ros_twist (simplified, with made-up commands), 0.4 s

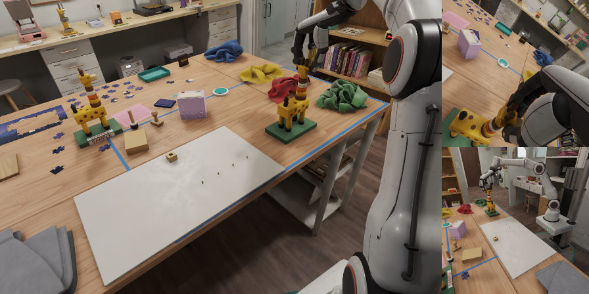R 629 -367 243, 3 2 -100, 100 4 3, 26, tips 20 38 177, 34 86 178, 9 84 178, -14 61 79, -31 59 72. Base. Camera 36 286 586, 69 -36 -63, -50 -86 -7

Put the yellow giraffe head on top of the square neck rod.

twist: {linear: {x: 0.000, y: 0.000, z: 0.000}, angular: {x: 0.00, y: 0.00, z: 0.00}}
gripper: {position: 0.034}
thumb: {thumb_x: -0.002, thumb_y: -0.022, thumb_z: 0.002}
index: {index_x: 0.000, index_y: 0.018, index_z: 0.002}
middle: {middle_x: 0.000, middle_y: 0.018, middle_z: 0.002}
ring: {ring_x: 0.000, ring_y: -0.002, ring_z: 0.003}
little: {little_x: 0.000, little_y: 0.000, little_z: 0.000}
cmd_vel: {linear: {x: 0.000, y: 0.000}, angular: {z: 0.000}}
